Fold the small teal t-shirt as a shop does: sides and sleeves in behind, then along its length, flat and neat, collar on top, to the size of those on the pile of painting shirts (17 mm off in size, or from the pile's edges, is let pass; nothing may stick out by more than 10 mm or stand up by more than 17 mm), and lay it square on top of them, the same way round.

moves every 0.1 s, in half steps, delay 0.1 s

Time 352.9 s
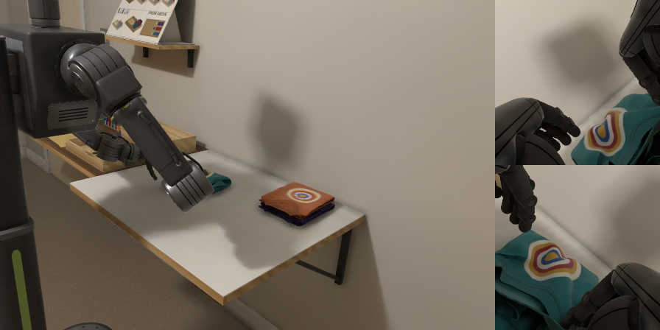C521 R461641562507596527559474577000t513535604i519542606m503540606r489538602l476540592e475599463 L440637578547583529435555447070t513502605i518420605m503420605r490419602l477422590e344591596

L506528483515500484500e498536461
L504520489e499524474
hold
hold
hold
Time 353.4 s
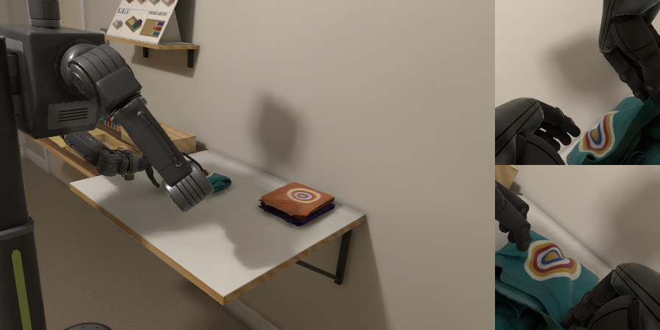C521 R461641562507596527559474577000t513535604i519542606m503540606r489538602l476540592e476599463 L441641576553577535440564452070t513502605i518420605m503420605r490419602l477422590e343598589

hold
hold
L498496499499500504500
L498494499495500507500
L499492502492498510500
L501490503487498512500
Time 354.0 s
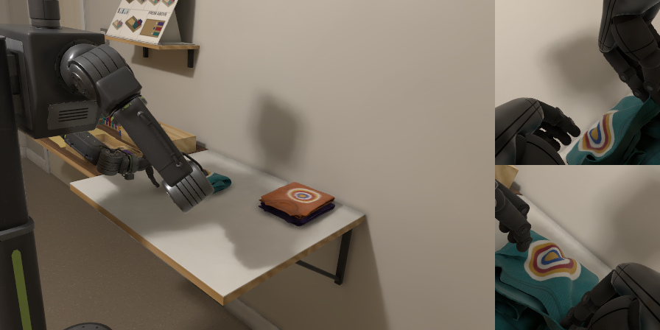C521 R461641562507596527559474577000t513535604i519542606m503540606r489538602l476540592e476599463 L441641576552579534439562451070t513502605i518420605m503420605r490419602l477422590e343598589

L501490503486496514500
L501488503485496516500
L501488503485496518500
L501486503482498519500
R499500497503500499500 L501486503482498519500
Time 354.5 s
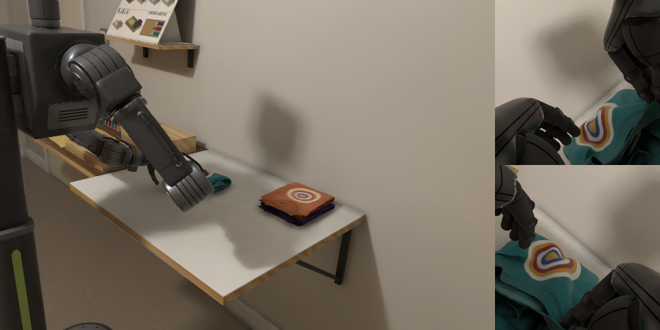C521 R461641562507596527559474577000t513535604i519542606m503540606r489538602l476540592e476599463 L441639577543586527434550444070t513502605i518420605m503420605r490419602l477422590e344596591

R499502497503500497500 L501486503480498520500
R499502497506500496500 L503486503481496523500
R497504497507500494500 L503486503480496525500
R497504497507500492500 L503488503479496526500
R498506495510500491500 L502488505479498526500e528478521
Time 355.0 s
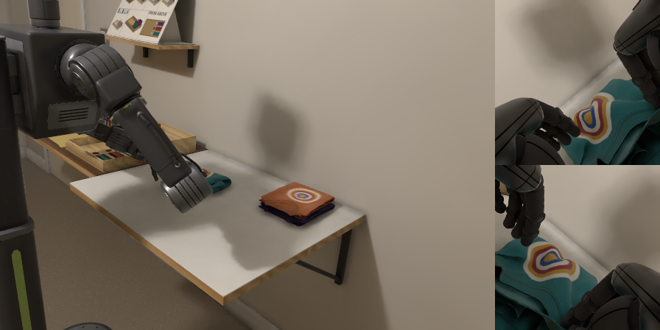C521 R461641562509595530558471576000t513535604i519542606m503540606r489538602l476540592e475600462 L442637577529594516430532437070t513502605i518420605m503420605r490419602l477422590e347594594

R498506495511500489500 L502488505479498528500
R498506495511500489500 L502488505481500529500
R498508495511500489500 L501492503481500529500
R497506497513500488500 L500496500481500527500
R497506497513500488500 L498502499482500525500
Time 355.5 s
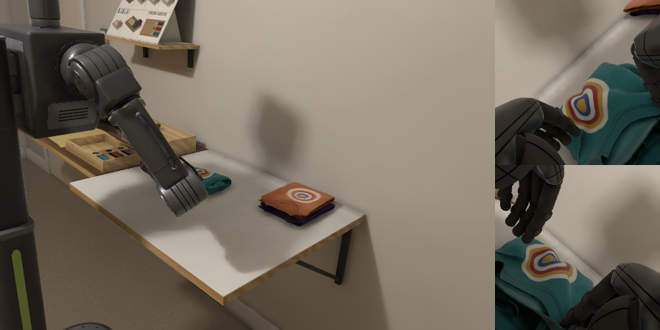C521 R461642562516592536556462574000t513535604i519542606m503540606r489538602l476540592e473601460 L442636578511599503426510433070t513502605i518420605m503420605r490419602l477422590e352590597

R495506496513500488500 L496510499485500524500
R496508494512500490500 L493516495485500522500
R496508494512500490500 L492522493488500519500
R496506494511500489500 L490528492490500515500
R495506496511500489500 L489532489493500512500
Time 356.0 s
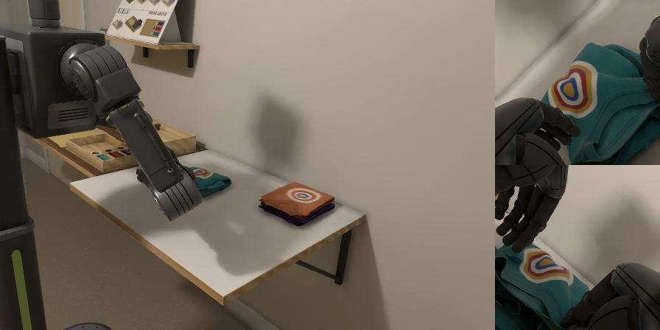C521 R461644561522587543552452570000t512535604i519542606m503540606r489538602l476540592e470602457 L440639577496600493426492433070t513502605i518420605m503420605r490419602l477422590e356589598

R495506496510500491500e494504498 L489534489495500509500
R497506497510500491500 L487532489
R497504497507500492500 L489530489
R497504497507500494500 L491526490
hold
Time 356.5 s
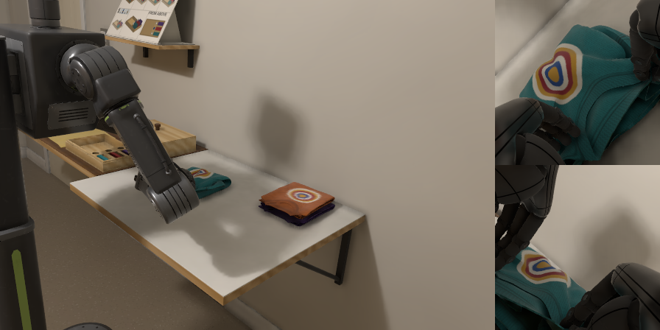C521 R461645561528583548549444567000t512535604i519542606m503540606r489538602l476540592e468603457 L438645575491599490427486433070t513502605i518420605m503420605r490419602l477422590e356591596

L496510494
L497504497
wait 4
L498500499
hold
hold
Rt506534479i497479489m502490494r500502500l500502500 L498502499i500500501
Rt503516492i499495497m501502498r499510501l498509501
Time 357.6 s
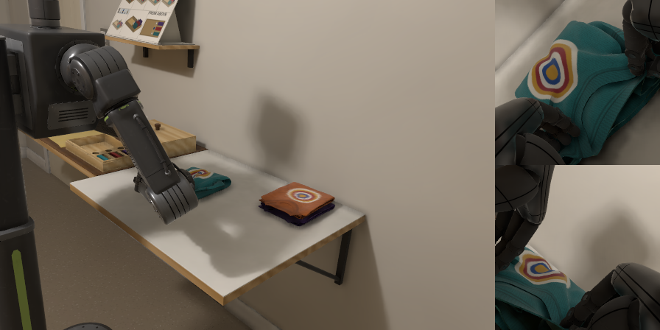C521 R461645561528582550549443566000t512535604i519542606m503540606r489538602l476540592e468604456 L438647575491599490427486433070t513502605i518420605m503419605r490419602l477422590e355592596

Rt501492500i499512500m500516500r499517501l499519501
Rt500483501i499514500m500518500r500516500l500519500
Rt500479501i499517499m501517500r501510499l501512499
Rt500487501i500511500m501509500r501508499l501506499
Rt500496500i500504500m500503500l501503499 Li500500499
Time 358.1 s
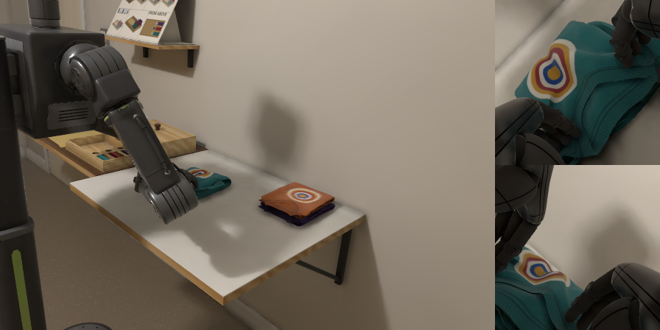C521 R461645561528582550549443566023t513522604i518557606m503558605r489556603l476560592e468604456 L438647575491599490427487433070t513502605i518419606m503419605r490419602l477422590e355592596

hold
Rl501501500
L498502499
hold
L498504499e505496504
hold
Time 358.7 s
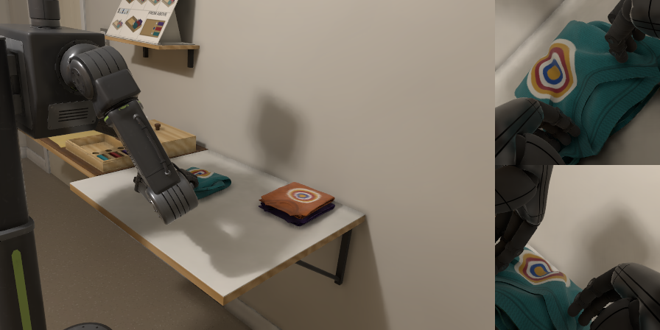C521 R461645561528582550549443566031t513518604i518561606m503561605r489561602l477563592e468604456 L438647575491599490427487433070t513502605i518419605m503419605r490419602l477422590e355592596

hold
hold
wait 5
Li500501501
hold
R496498494
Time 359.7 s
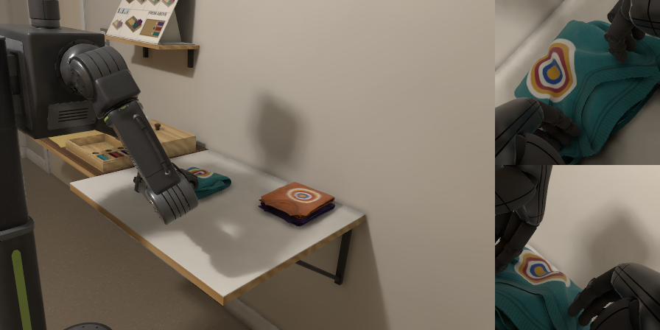C521 R461645561528582550549443566031t513518604i518561606m503561605r489561602l477563592e468604456 L438648575491599490427487433070t513502605i518419605m503419605r490419602l477422590e356592596

R491494484
R486492475497500501500
R482488468497500503500 L498502499499500502500
R485484467493500506500
R489478468493500508500
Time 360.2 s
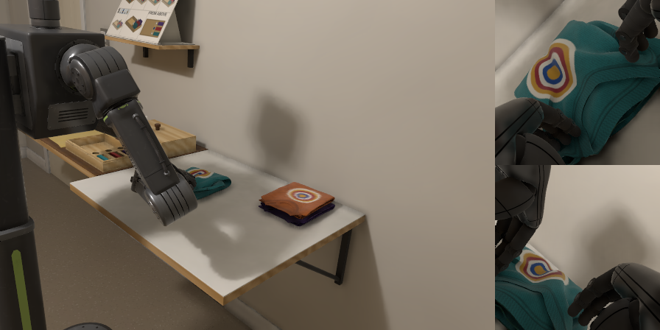C521 R459644557528583549549444567031t513518604i518561606m503561605r489561602l477563592e468603454 L438647575491599490427487433070t513502605i518420606m503419605r490419602l477422590e356591596

R495472473490498509500 Li500500499
R502466477488496510500
R513460483484492513500 Lm499501500
R521454491482490514500
R529448498480488518500e561452504
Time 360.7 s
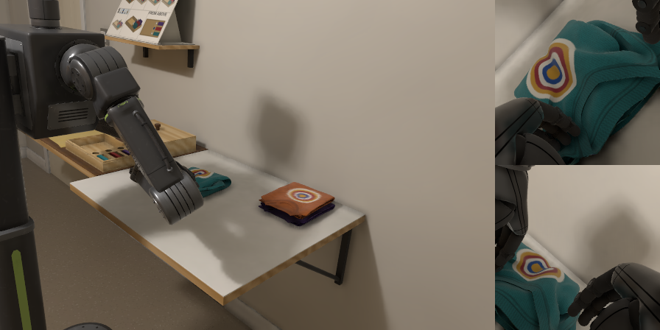C521 R459638552521588542551453572031t513518604i518561606m503561605r489561602l477563592e471600450 L438648575491599490427487434070t513502605i518419605m503419605r490419602l477422590e356591596

R535446505480488518500e564446511
R540444508478488519500 L498502499i499501501
R543446512478488519500
R543446516478488518500 Lm500500501
R544450519478488518500
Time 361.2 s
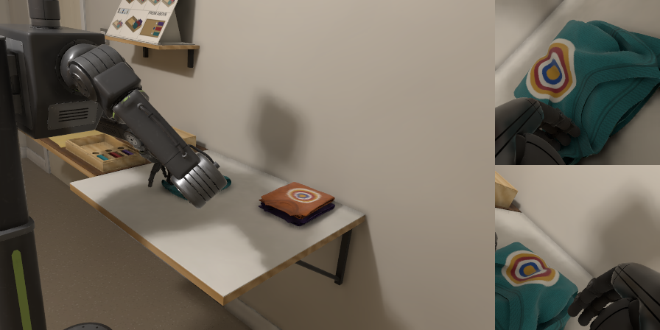C521 R466629553506595530550471581031t513518604i518561606m503561605r489561602l477563592e483590451 L438648575491599490426487434070t513502605i517420606m503420605r490419602l477421590e356591596

R543452523479488516500
R541458526477488515500
R543462529479490516500 Lm501501500
R542464531480490514500
R540468534480490514500
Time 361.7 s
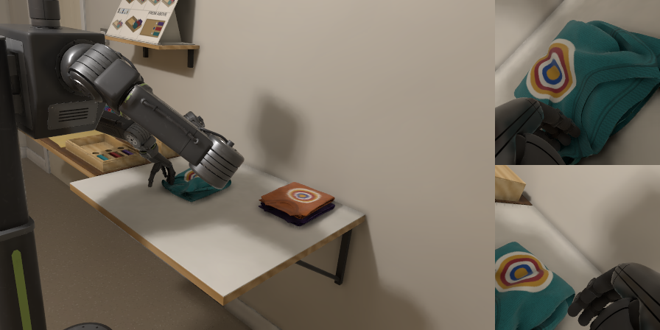C521 R474621557494598516546488588031t513518604i518561606m503561605r489561602l477563592e492581457 L438648575491599490426487434070t513502605i517420606m503420605r490419602l477421590e356591596

R538472536481490512500 Li500500499
R536478539481490512500
R536482539481490510500
R533486542481490510500
R531488542482490508500
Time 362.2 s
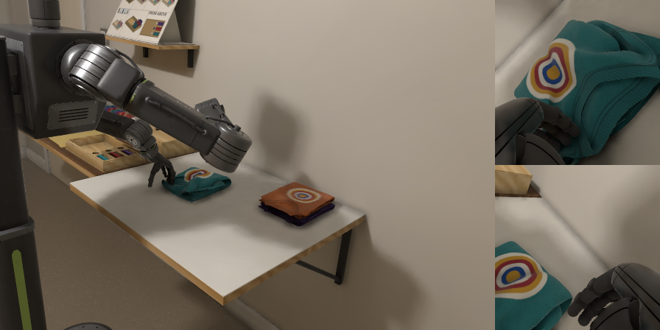C521 R482617564486599502540504592031t513518604i518561606m503561605r489561602l477563592e496575467 L438648575491599490427487433070t513502605i517419605m504420605r490419602l477421590e356591596

R527492542484492509500 Li500500501m500500501
R525494541484492509500
R524496539485492507500
R523496536485492507500
R520498533487492506500 Lm499500500
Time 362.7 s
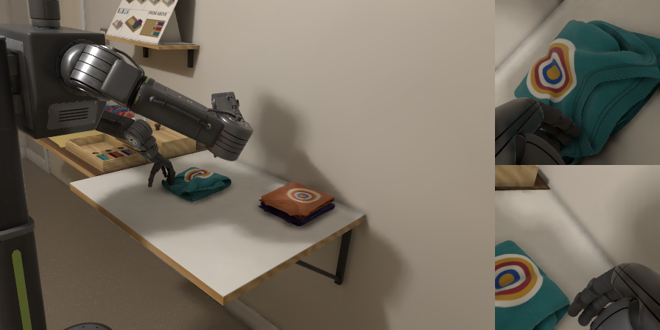C521 R487615572480597490534517593031t513518604i518561606m503561605r489561602l477563592e496572478 L438647575491599490427487433070t513502605i518419606m504419606r490419602l477421590e356591596

R518498530490494505500e496484550
R512498524492494503500
R507498515
hold
hold
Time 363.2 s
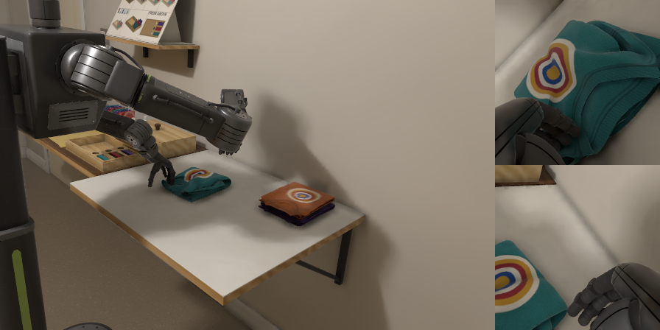C521 R490615577477596483529524593031t513518604i518561606m503561605r489561602l477563592e496569487 L438648575491599490426487434070t513502605i518419606m503419605r490419602l477421590e356592596

Lm501500500
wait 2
R494502500500502500500 L498492499i500500499
R489504502499506497500 L498480499
R482508504499508497500 L498466499
R477508504500510496500 L497456501m499501500e507474522
R475510503500510496500 L495450502i500500501m499500500e512454537
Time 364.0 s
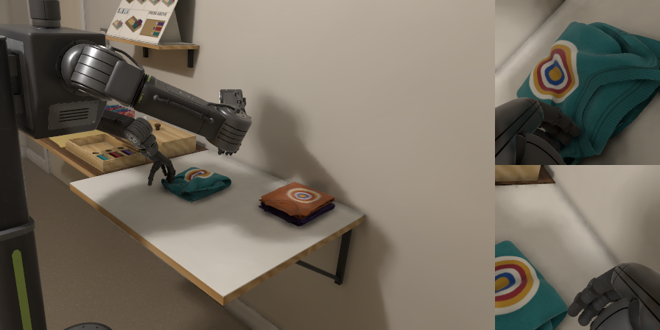C521 R489616577478596483531524592031t513518604i518561606m503561605r489561602l477563592e495570488 L438645575490599490427486433070t513502605i518419605m504419605r490419602l477421590e356591597

R474512505498512493500 L488448504e512438547
R472514507498512493500 L480446507498500499500e503434548
R471514508498512493500 L472444511496500499500e490438543
R467514507500512494500 L465444514e476438540
R466514506500514494500e493500519 L458446516495500496500e466436539
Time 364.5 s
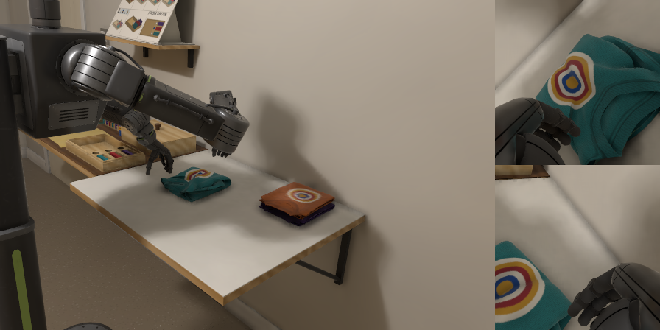C521 R485618579480597483539523589031t513518604i518561606m503561605r489561602l477563592e494571490 L435636576491599489427486433070t513502605i518419606m503419605r490419602l477421590e357581604

R464518506498514493500e496492522 L453448517495500496500e459432536
R461520507498512493500e498484527 L449450517495500496500e453430534
R459520506498512493500e498484529 L448452519495498496500e451430528
R457522505498510495500e493490529 L450454520495498496500e448432523
R457522505498510495500e491490531 L451458518494498498500e447444516
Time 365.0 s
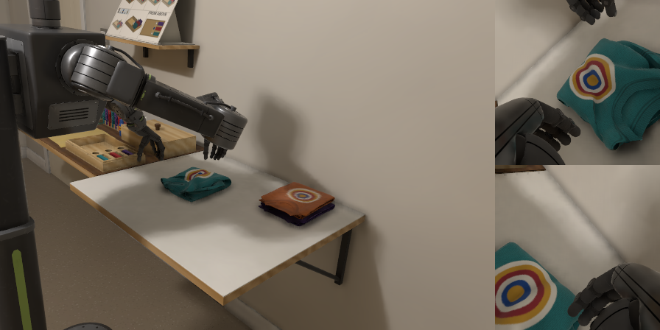C521 R478622580483597484548522585031t513518604i518561606m503561605r489561602l477563592e493570494 L427626580494599487426487434070t513502605i518419606m503419605r490419602l477421590e349568611

R457524505498510495500e490492533 L454460515494500498500
R457526505498508493500e488494532 L456464514494500498500
R458528503498508493500e486496531 L461466513
R458530503498508495500e485494533 L466470511496500499500
R461532502e484500530 L471474508
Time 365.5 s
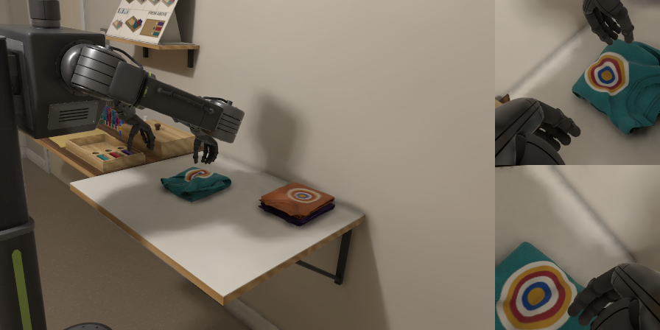C521 R470627582486598484554521582031t513518604i518561606m503561605r489561602l477563592e491569499 L418618583496599483426486434070t513502605i518419606m503419605r490419602l477421590e337559613

R461534500499506497500e482508525 L481482506498498499500
R464536499499506497500
R468536499
R472536500501504498500 L499498497
R477536500501504498500
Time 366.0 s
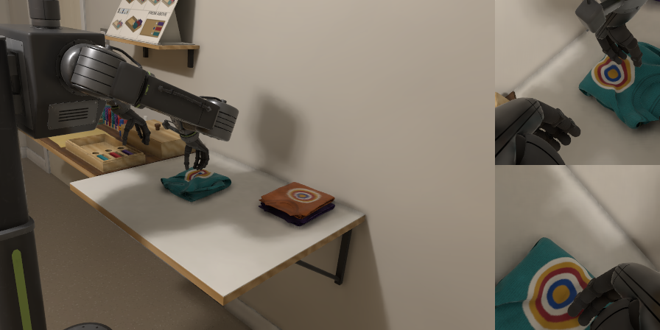C521 R462634582487598483558521579031t513518604i518561606m503561605r489561602l477563592e488570504 L414615584497598482427486433070t513502605i518419606m503419605r490419602l477421590e332556613

R479538499
R484538498
R486538497500502500500
R491536496
R493532495
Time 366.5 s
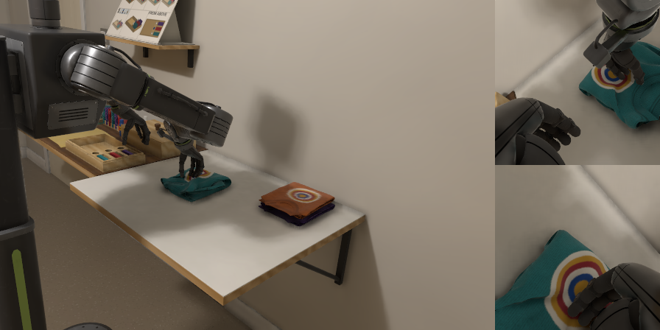C521 R459642583488598483559521578031t513518604i518561606m503561605r489561602l477563592e484575506 L414615584497598482427486433070t513502605i518419606m503419605r490419602l477421590e332556613

R497530497
R500526496
hold
hold
hold
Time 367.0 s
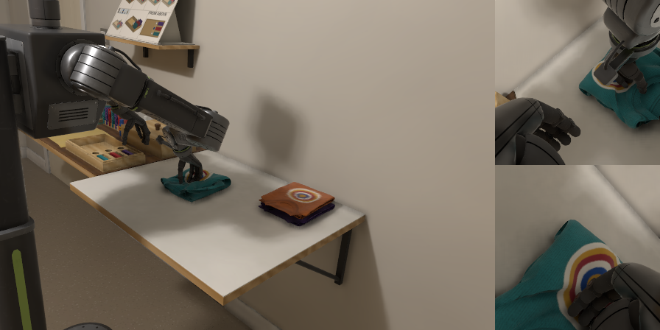C521 R458647582488598483560521577031t513518604i518561606m503561605r489561602l477563592e482578506 L414615584497598482427486433070t513502605i518419606m503419605r490419602l477421590e332556613

hold
hold
hold
hold
R501500496 L501498496
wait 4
R501502498
R499504497i500500499 L500500500
R495502492m501500500
R490502486500502500500 L499500502
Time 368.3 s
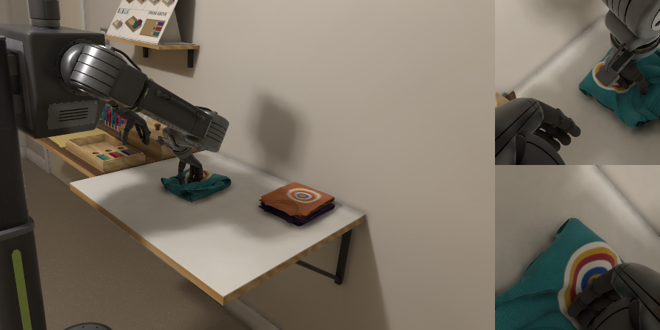C521 R458648582488598483560521577030t513518604i518560605m503561605r489561602l477563592e482578506 L415615584497598482427486433070t513502605i518419606m503419605r490419602l477421590e332556613

R486500480 L499500502
R483500477i500501501e505500493 L499500502
R479500475500502500500e505500493 L499500502
R476500472 L499502502
R473500469500502500500 L499502504
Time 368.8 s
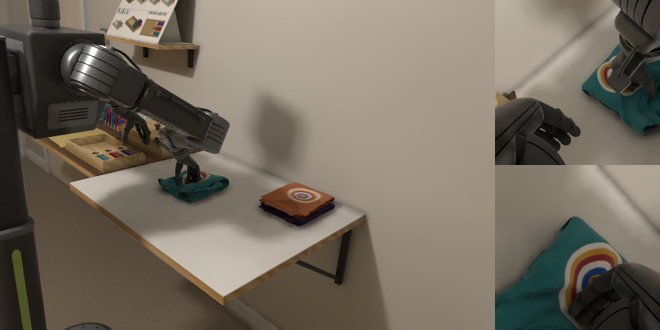C521 R456648579488598484561520577031t513518604i518561605m504561605r489561602l477563592e483578504 L414615585497598482427486433070t513502605i518419606m503419605r490419602l477421590e332556612

R472500466500504500500m499499500 L499502504
R473500464i500499500 L499502504
R471500463e505498493 L499500504
R469500463499502502500e508486501 L499500504
R469500463499504502500e510478508 L499500504
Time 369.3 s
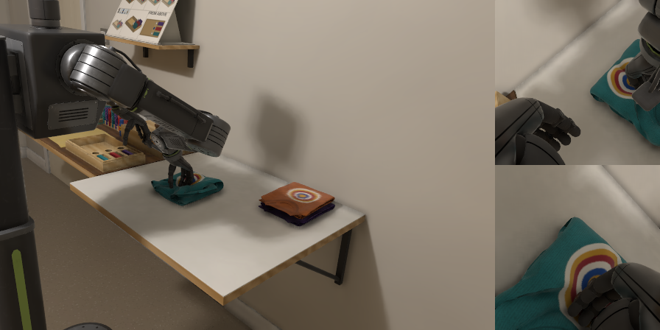C521 R451648573488598484562520576030t513518604i518561605m503560605r489561602l477563592e483580502 L414616586497598482427486433070t513502605i518419606m503419605r490419602l477421590e331556612

R469500463e510474512 L499502504
R468500460500504500500e509472516 L499502504
R468500460m501501500e506474517 L499502504
R468500460500504500500e504474518 L499502504
R468500460e501476520 L499502504
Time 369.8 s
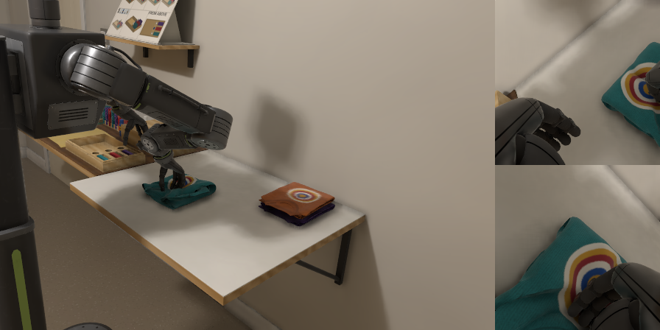C521 R444648567487598485564520574030t513518604i518560605m503560605r489561602l477563592e485575504 L414616587497598482427486433070t513502605i518419606m503419605r490419602l477421590e330556612

R468500460497504501500e500474523 L499502504
R468502460e496474526 L499500504
R469500463497504501500e496472526 L499500504
R471500463e494474528 L499500504
R473500464m499500500e494474528 L499502504
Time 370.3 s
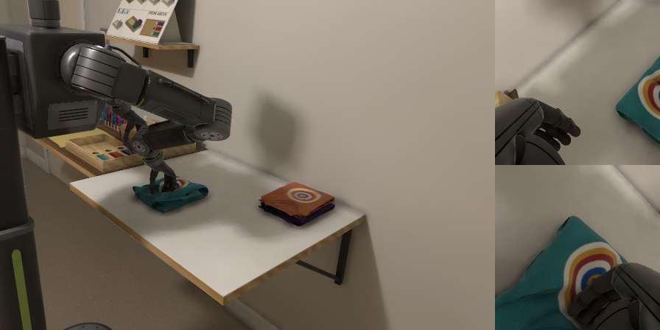C521 R438648559487598485565520573030t513518604i518560605m504561605r489561602l477563592e485570508 L414616589497598482427486433070t513502605i518419606m503419605r490419602l477421590e330555612

R474500467500502500500e493478525
R474500467500502500500i500501500e492484521 L499500502
R477500470500504500500e492492514 L499500502
R478500473 L499500502
R479500475 L499500502
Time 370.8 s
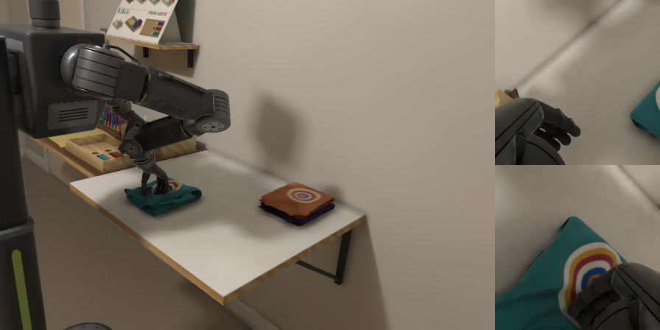C521 R433648553486598485567520572031t513518604i518561605m503561605r489561602l477563592e484566512 L414617590497598482427486433070t513502605i518419606m503419605r490419602l477421590e329555612

R483500477 L499500502
R489502483
Rm501500500
Ri500499500
hold
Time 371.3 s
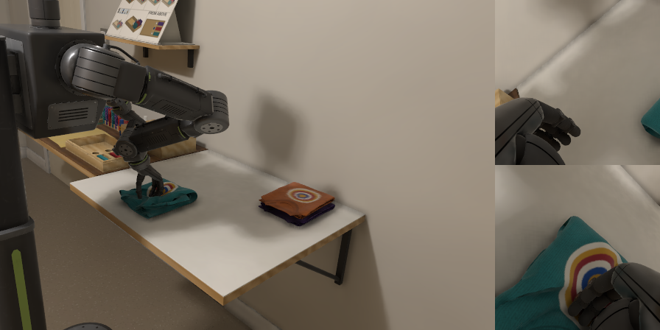C521 R430648550486598485567520571031t513518604i518561605m503561605r489561602l477563592e483567513 L413617590497598482427486433070t513502605i518419606m503419605r490419602l477421590e329555612

R499500497
hold
B499500500
B491500500
B476500500
B460500500
Rm499500501 B452500500
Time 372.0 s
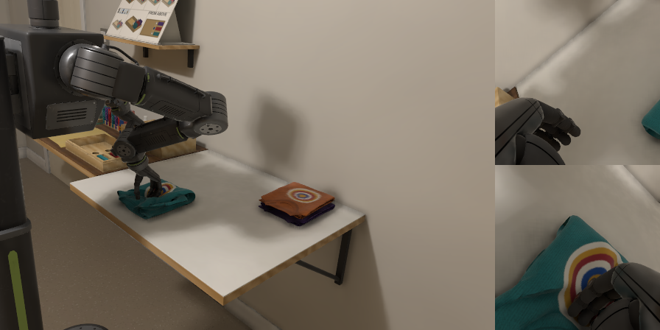C521 R428648548486598485567521571030t513518604i518560605m504560605r489561602l477563592e480567510 L412618588497598481427485433070t513502605i518419606m503419605r490419602l477421590e326555609

B451500500
B459500500
B474500500
Ri500501500
hold
